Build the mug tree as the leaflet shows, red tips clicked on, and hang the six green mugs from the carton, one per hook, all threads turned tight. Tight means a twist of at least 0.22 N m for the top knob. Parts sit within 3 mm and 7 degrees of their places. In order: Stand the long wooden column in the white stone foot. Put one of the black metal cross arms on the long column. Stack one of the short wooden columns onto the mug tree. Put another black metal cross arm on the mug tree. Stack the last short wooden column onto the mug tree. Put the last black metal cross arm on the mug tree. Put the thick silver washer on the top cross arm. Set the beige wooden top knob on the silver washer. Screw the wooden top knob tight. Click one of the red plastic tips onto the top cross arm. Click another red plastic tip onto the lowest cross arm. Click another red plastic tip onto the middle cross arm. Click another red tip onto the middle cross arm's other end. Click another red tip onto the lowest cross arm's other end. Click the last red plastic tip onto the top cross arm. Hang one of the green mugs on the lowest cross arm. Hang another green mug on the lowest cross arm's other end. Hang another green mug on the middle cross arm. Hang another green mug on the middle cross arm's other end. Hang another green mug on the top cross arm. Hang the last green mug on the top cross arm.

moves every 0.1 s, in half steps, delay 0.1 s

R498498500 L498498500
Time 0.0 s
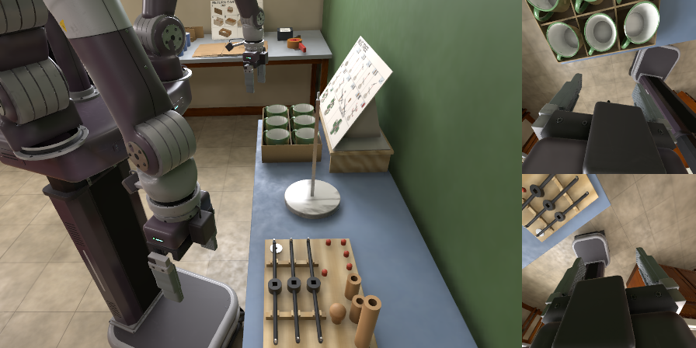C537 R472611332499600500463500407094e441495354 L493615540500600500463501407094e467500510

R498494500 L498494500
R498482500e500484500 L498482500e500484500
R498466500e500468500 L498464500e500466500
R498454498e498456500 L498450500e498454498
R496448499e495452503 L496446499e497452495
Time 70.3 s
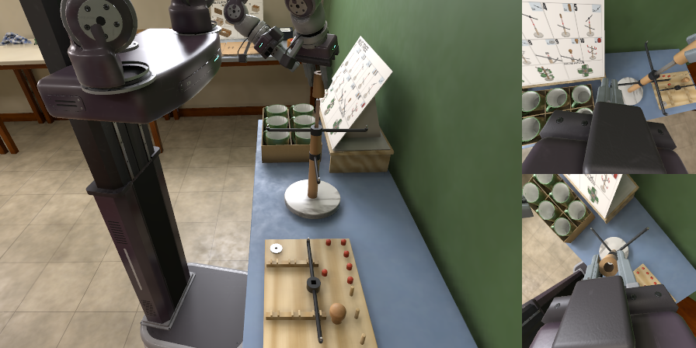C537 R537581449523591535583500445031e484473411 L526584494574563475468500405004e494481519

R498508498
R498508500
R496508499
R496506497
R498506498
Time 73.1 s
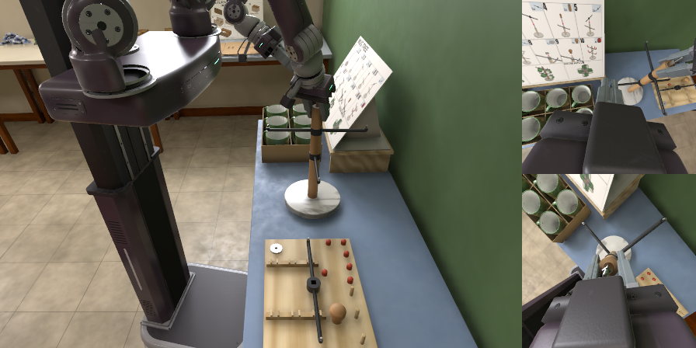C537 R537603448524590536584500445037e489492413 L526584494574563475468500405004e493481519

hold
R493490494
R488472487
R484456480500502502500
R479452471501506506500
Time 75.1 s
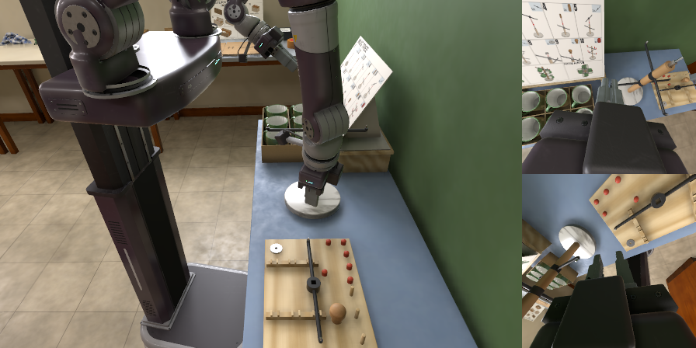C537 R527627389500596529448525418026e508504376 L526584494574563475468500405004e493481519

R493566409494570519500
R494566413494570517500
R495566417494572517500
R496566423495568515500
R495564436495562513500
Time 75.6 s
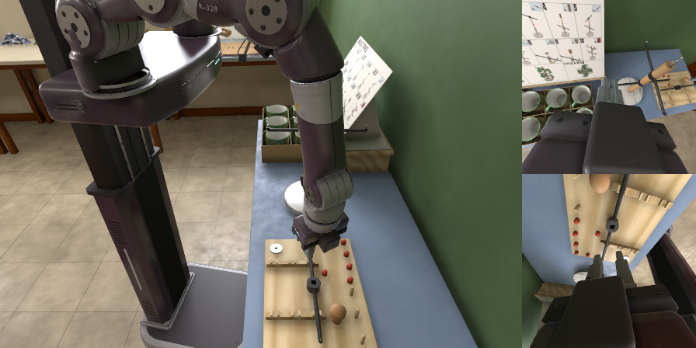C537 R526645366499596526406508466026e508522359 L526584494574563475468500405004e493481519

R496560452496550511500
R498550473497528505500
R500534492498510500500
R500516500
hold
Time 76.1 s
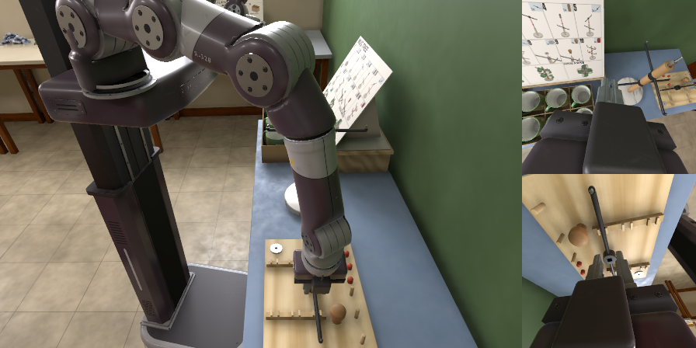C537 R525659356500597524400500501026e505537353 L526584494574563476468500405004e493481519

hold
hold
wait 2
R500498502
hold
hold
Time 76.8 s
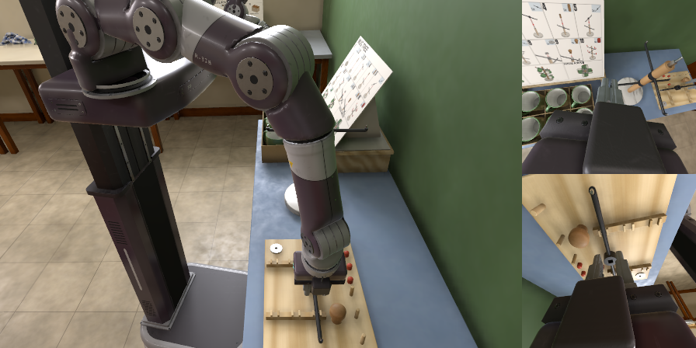C537 R525660356501597524400500501026e505537353 L526584494574563475468500405004e493481519

hold
R498522500
R500544498
R500550498
R500538498500498500500
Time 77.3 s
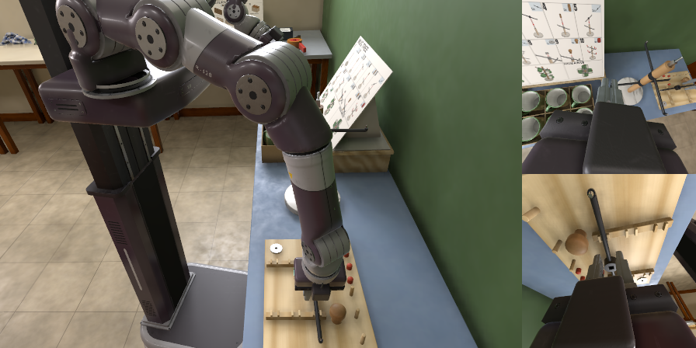C537 R526666356500597524400500501026e505543353 L526584494574563475468500405004e493481519

R500526500
R500514500
hold
R498500502500500498474
hold
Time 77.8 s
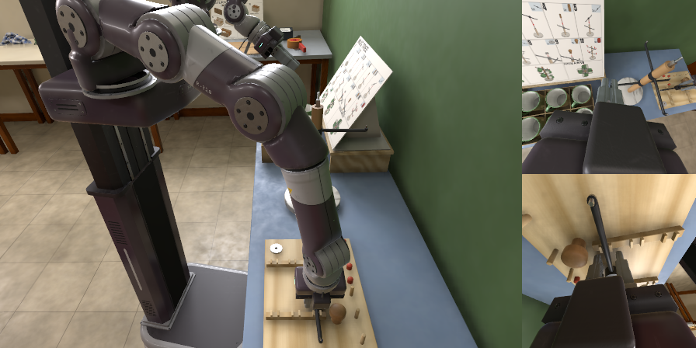C537 R526671356500597524400500500023e503550354 L526584494574563475468500405004e493481519

R498498500
R498498500
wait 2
R498474502
R499446504500502502500
R506424518499512504500
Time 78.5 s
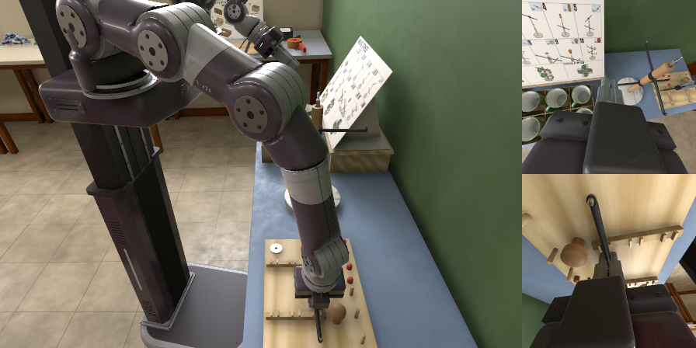C537 R526669356501597524400501500008e504548354 L526584494574563476468500405004e493481519

R513414535501522506500
R519404555503528507500
R524396568505528507500
R523396576505524505500
R518396579505520505500
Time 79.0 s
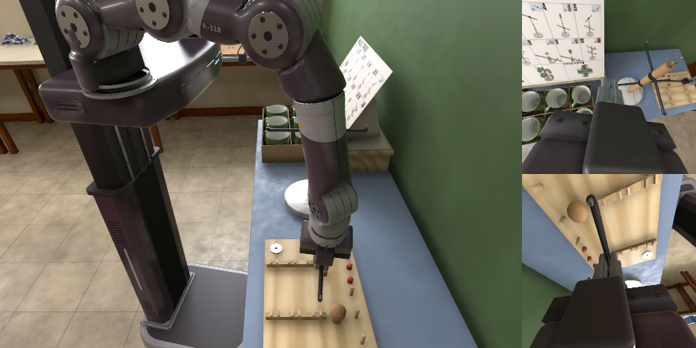C537 R530647366501597524402496519008e509524360 L526584494574563476468500405004e493481519

R511394582507514504500
R507394581507508504500
R503394582508504502500
R499396582508502502500
R497398581508504502500
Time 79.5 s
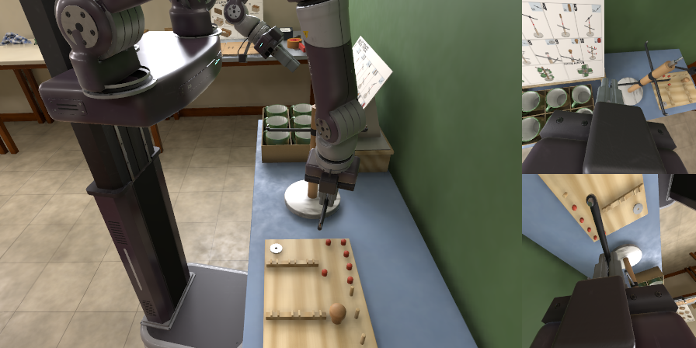C537 R534620387502596527405493530008e508498376 L526584494574563476468500405004e493481519

R497396583508504500500
R494396585509504498500
R488402587509500498500
R479410592504494499500
R470420596500486498500
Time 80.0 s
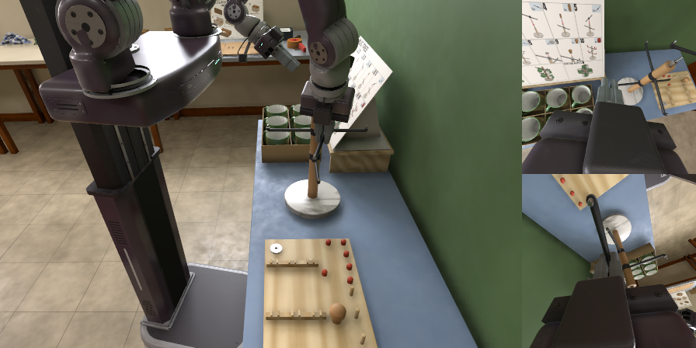C537 R533594409504595532406493533008e498477390 L526584494574563475468500405004e493481519

R461438598495476497500
R460456594489468494500
R472478576489470494500
R490494555491476494500
R510508531495486497500
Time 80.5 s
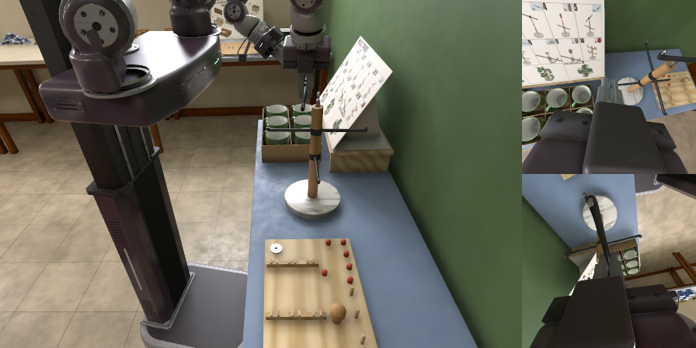C537 R525580432502596526401499513008e486466406 L526584495574563475468500405004e493481519

R520514512
R516510501
R506502499
hold
hold
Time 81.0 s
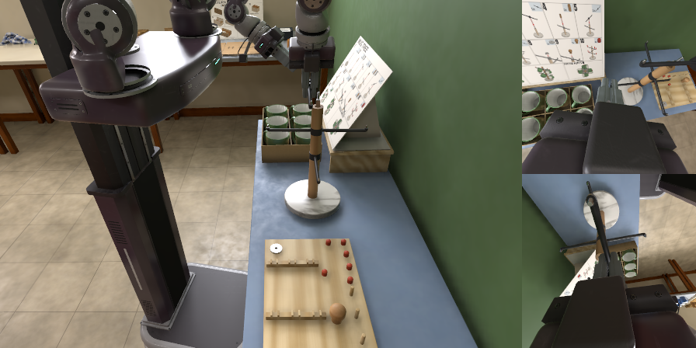C537 R528583436502597524400500507008e488469409 L526584494574563475468500405004e493481519

hold
hold
hold
R497498495
hold
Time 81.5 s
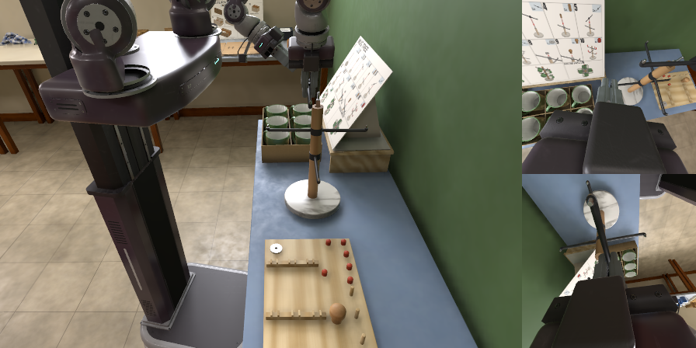C537 R528582437502597524400500507008e488469409 L526584494574563475468500405004e493481519

R496498497
hold
hold
R518502502501498496500
R538506506499498494500
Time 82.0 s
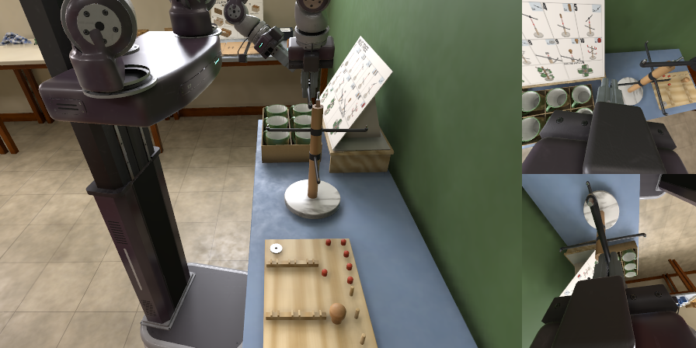C537 R528583437502597524400500507008e488469409 L526584494574563475468500405004e493481519

R538514506499498494500
R523518505499500494500
R510522502
R500522498
R496514497
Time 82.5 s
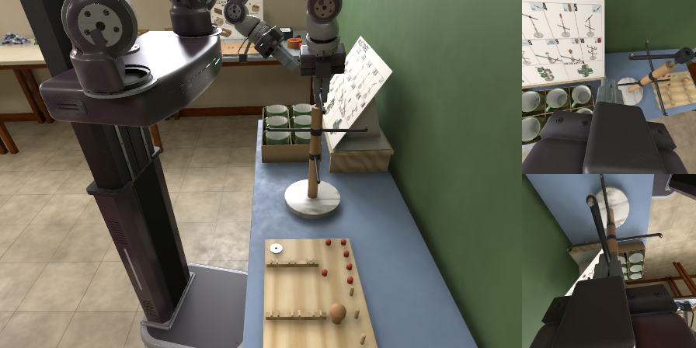C537 R535588438506597523400504506008e493474411 L526584494574563475468500405004e493481519

hold
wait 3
R496500497
R496502497
R496504497
R498504498
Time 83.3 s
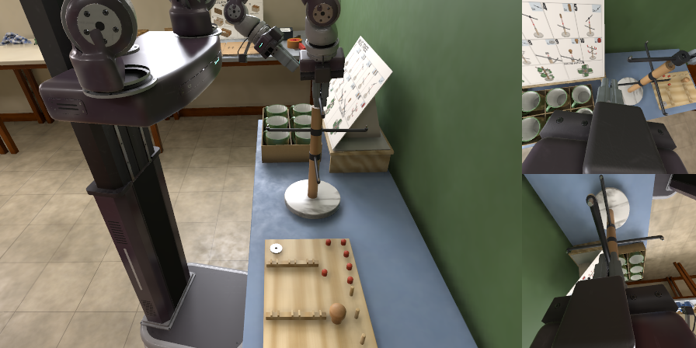C537 R535589438506597523400505506008e494476411 L526584494574563475468500405004e493481519

R498506500
R498506500
R498512498
R498516498500500500500
R498498498
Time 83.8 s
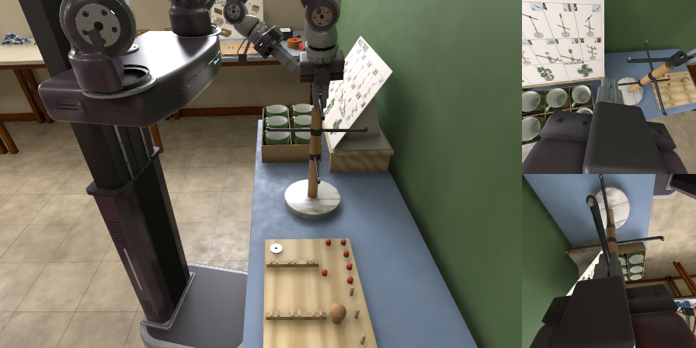C537 R535590438506597524400505505008e495477411 L526584494574563475468500405004e493481519

hold
hold
hold
hold
hold
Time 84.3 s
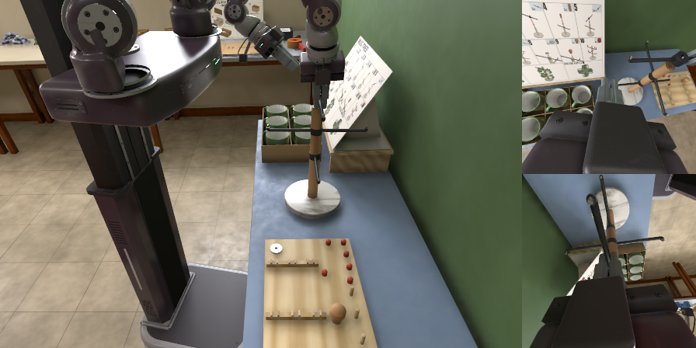C537 R535591438505597523400504505008e495477411 L526584494574563475468500405004e493481519

R496496497
R496492497496502499500
R495492497494502499500
R495496497
R496502497
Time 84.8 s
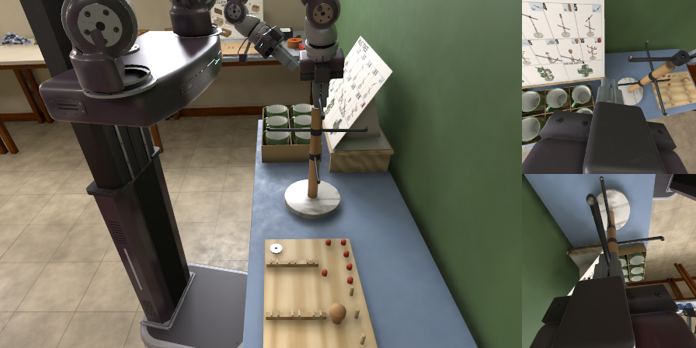C537 R535590438506598521400505506008e494476412 L526584494574563475468500405004e493481519

R496506497
R498506498
R498508500
R496510499
R496510497
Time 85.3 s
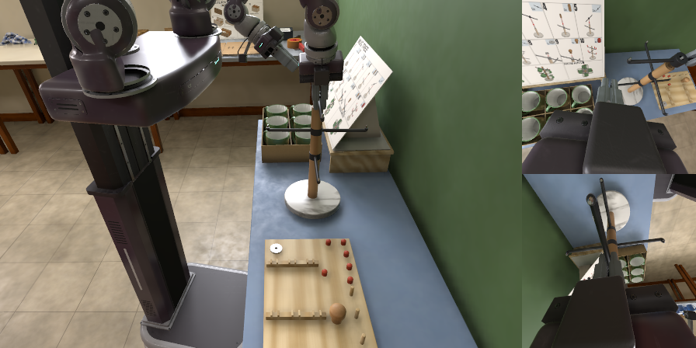C537 R535592438506598521400505506008e495477412 L526584494574563475468500405004e493481519

R498508498
R498508498
R498510498
R496510499
hold
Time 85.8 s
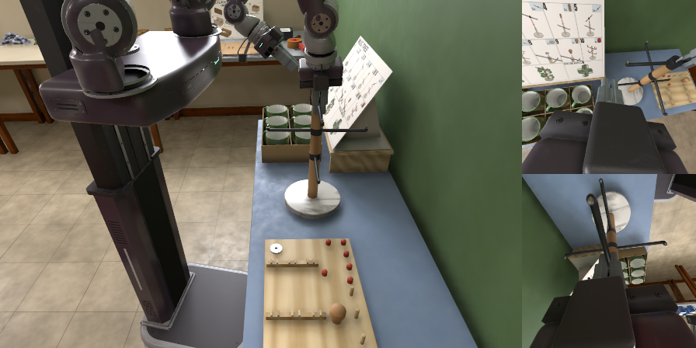C537 R535595438506598521400505506008e496479413 L526584494574563475468500405004e493481519

R496502497
R496502497498500500500
hold
hold
R498498498500500500500
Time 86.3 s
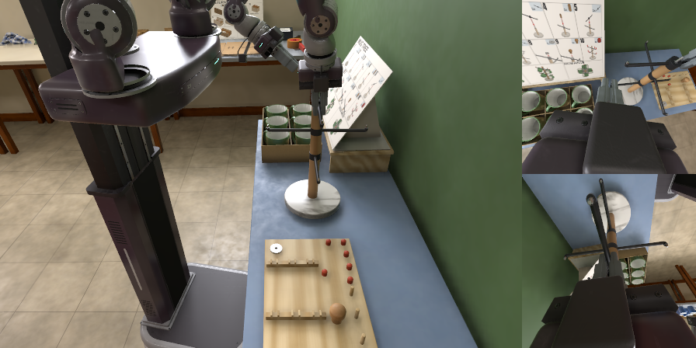C537 R535595438507598521400505506008e496479413 L526584494574563475468500405004e493481519

hold
hold
hold
R496498497500500500518
hold
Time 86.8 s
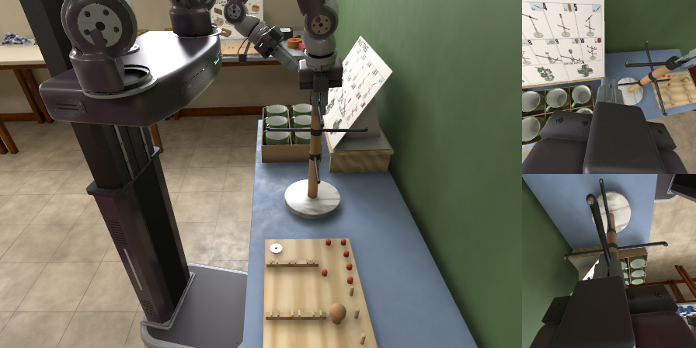C537 R535595438506598521400505506008e496479413 L526584494574563475468500405004e493481519

hold
R497482495
R494464491500502498517
R493454474496506497500
R493458456495510497500
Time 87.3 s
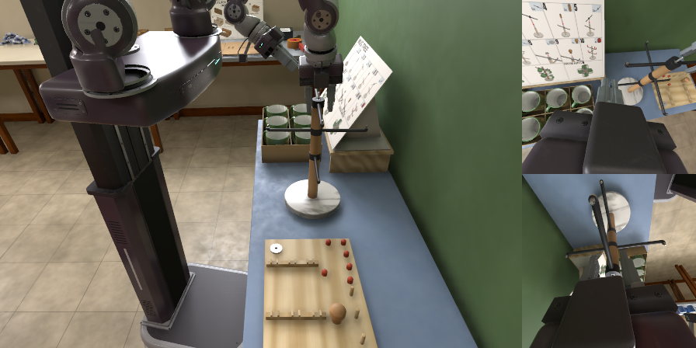C537 R535591437507598521400506507043e494476412 L526584494574563475468500405004e493481519

R492472429491516494500
R490488402488524491500
R484510392488528491500
R475532397487528493500
R463560415488524498500
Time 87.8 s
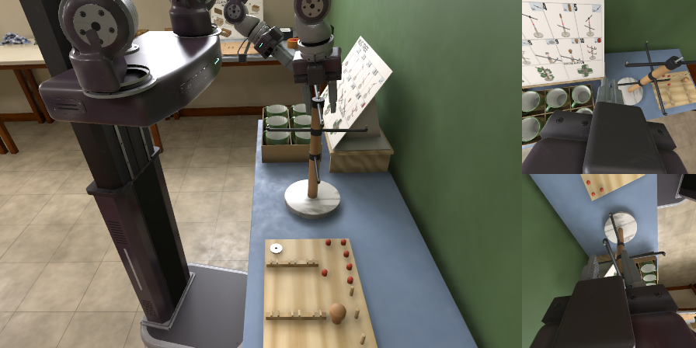C537 R533586417516598511403513523043e489469403 L526584494574563475468500405004e493481519

R454584435489520502500
R446596456491516502500
R443600470493512503500
R441602479497512504500
R442604484499514506500
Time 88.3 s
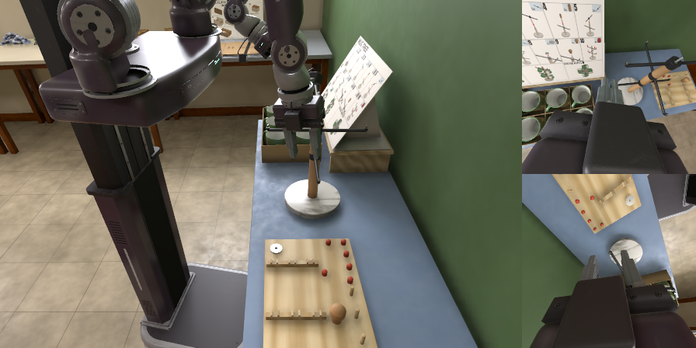C537 R522607403516599501408514537043e498482400 L526584494574563475468500405004e493481519

R446612487501518506500
R452614486502522509500
R458616485502528509500
R465618482502532511500
R471612484502534511500
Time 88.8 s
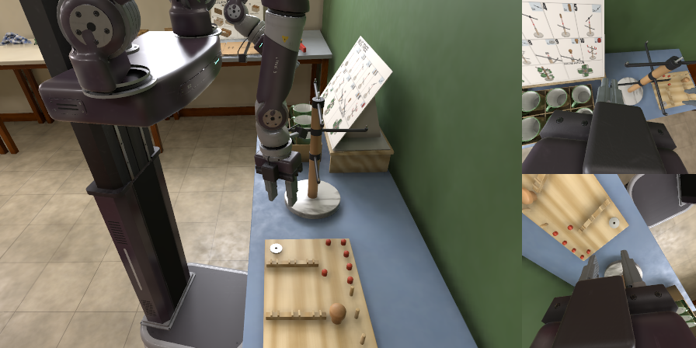C537 R510637399508600499416507554043e508509399 L526584494574563475468500405004e493481519

R476604487502530509500
R484584490501522506500e476582487 Le502500500
R493558494502512502500
R496528499
R498512500
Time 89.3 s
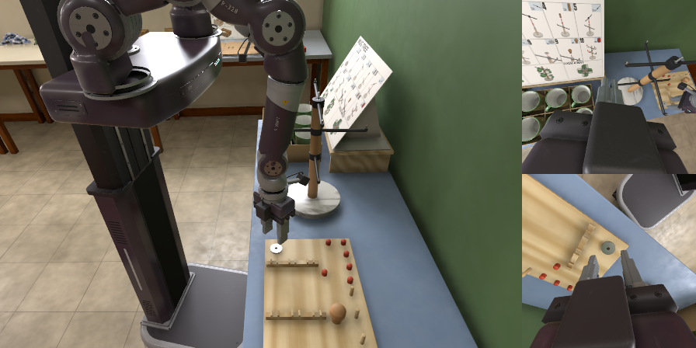C537 R505661396500600500430500571043e507534396 L526584494574563475468500405004e493481519

hold
hold
hold
R500516498
R503536496
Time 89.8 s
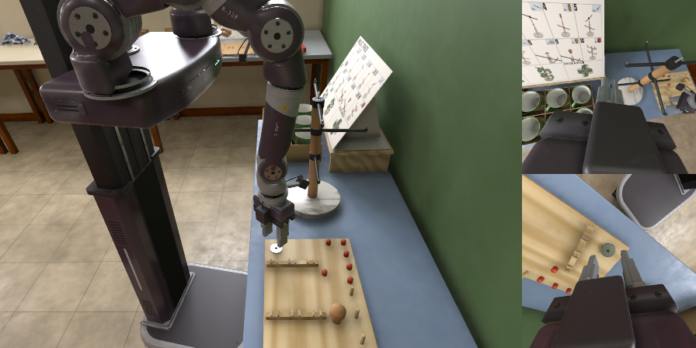C537 R505663396501600500430501571043e507535396 L526584494574563475468500405004e493481519

R500540498
R498530498
R498518500500500500500
R498510500
R498506500
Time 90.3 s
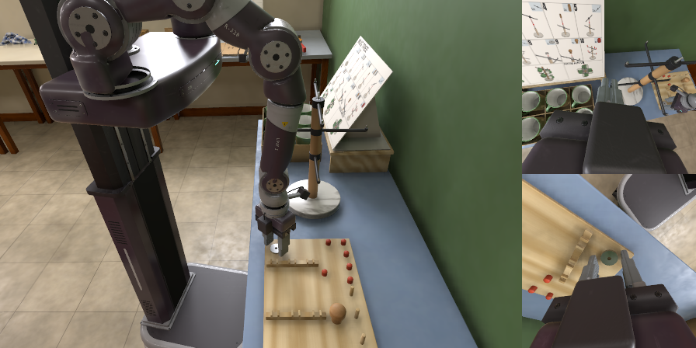C537 R505671396500600500430500571043e507544396 L526584494574563475468500405004e493481519

R498506500
R498504500
R498504498
hold
hold
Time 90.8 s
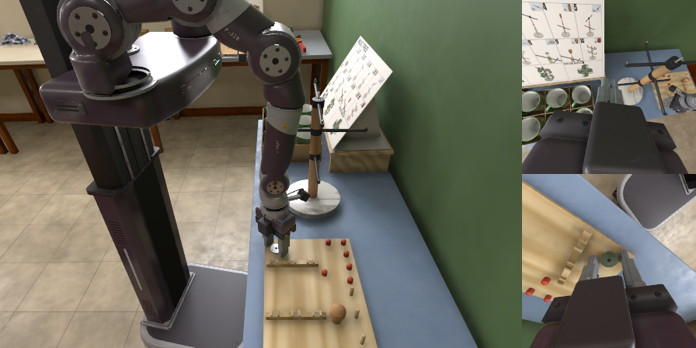C537 R505673396500600500430500571043e507545396 L526584494574563475468500405004e494481519

hold
R498498498
R498496498
R498494500
R498496500500498500475
hold
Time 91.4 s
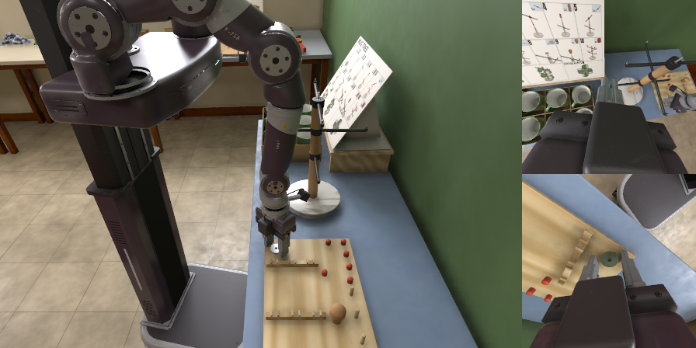C537 R505672396500600500430500571043e507545396 L526584494574563475468500405004e493481519

hold
hold
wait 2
R498474500
R497448504
R498420520500492498500
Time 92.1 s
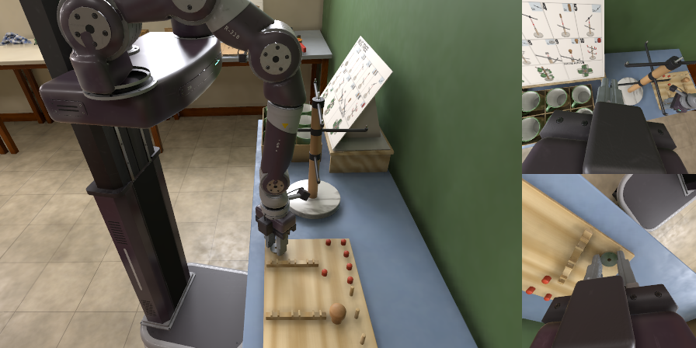C537 R505670396500600500429500571030e507543396 L526584494574563475468500405004e493481519

R497402536500486498500
R500392551500482498500
R502388558500482498500
R506390560500484498500
R510390561502484500500
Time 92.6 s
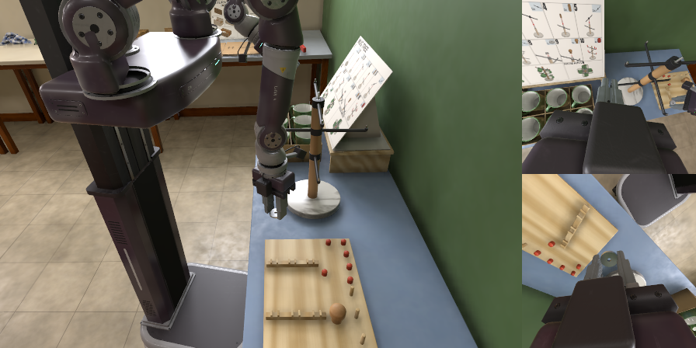C537 R506645406503600500422503562030e505518406 L526584494574563475468500405004e493481519

R514390558502488502500
R521392557502492502500
R527390559e468406528 Le498500500
R533390558499498504500
R537394557499498504500
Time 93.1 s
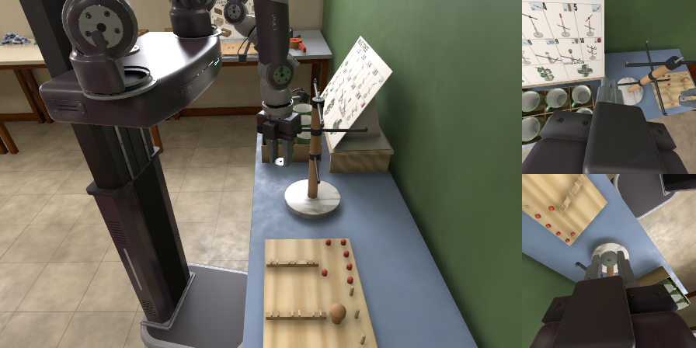C537 R511617421504600501416502555030e495490415 L526584494574563475468500405004e493481519

R541396558501498504500
R546396555501500504500
R550400555
R558410557
R560428554
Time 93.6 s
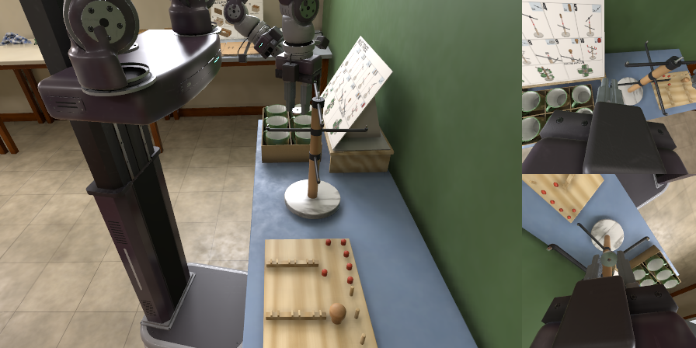C537 R522592435501600501416500555030e487475417 L526584494574563475468500405004e493481519

R556454544
R540484531498500500500
R521508517
R507522506
R500518500
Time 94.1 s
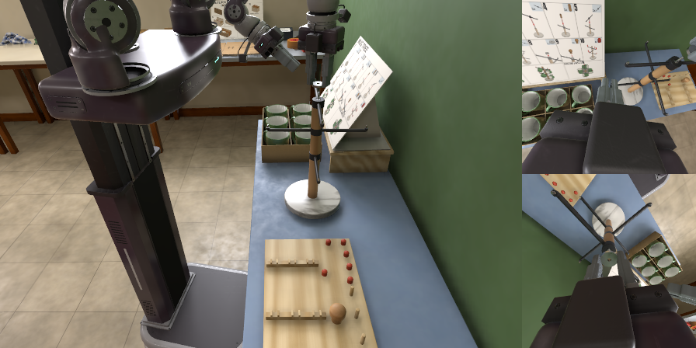C537 R535581447500600499416500555030e489477421 L526584494574563475468500405004e493481519

hold
R496498499
hold
hold
hold
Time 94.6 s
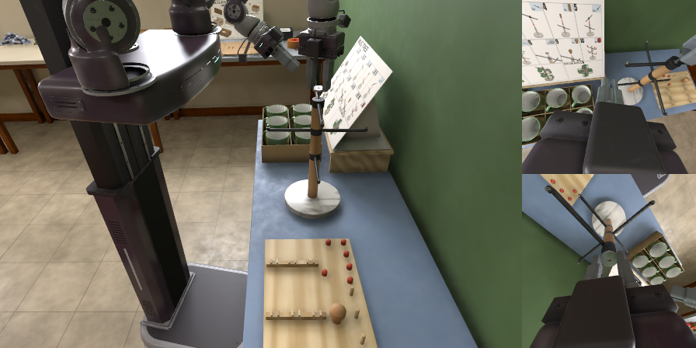C537 R536583447501600500416501555030e490479422 L526584494574563475468500405004e493481519

hold
R499500496
R499504496
R496508497
R496508499
R498506500502500500500
R498506498
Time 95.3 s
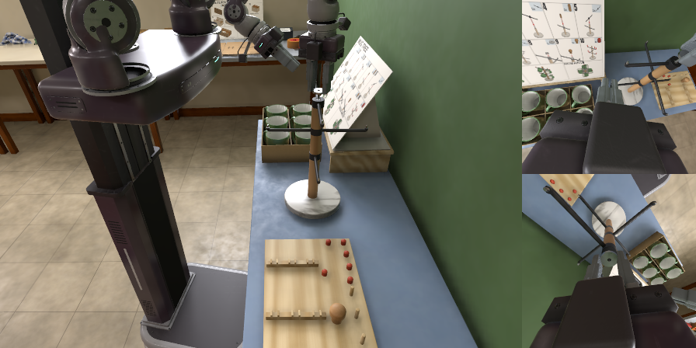C537 R536585447501600500416501555030e491479422 L526584494574563475468500405004e493481519

R498508498
R498510498
R498510498
R496510497
R496510497
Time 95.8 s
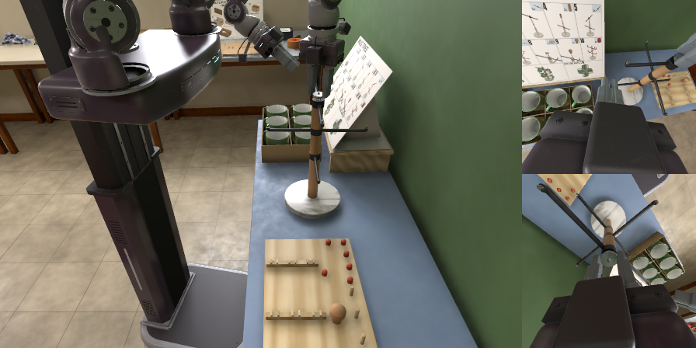C537 R536588447500600500416500555030e492481422 L526584494574563475468500405004e493481519

R496510497
R498508498
R498504498
hold
hold
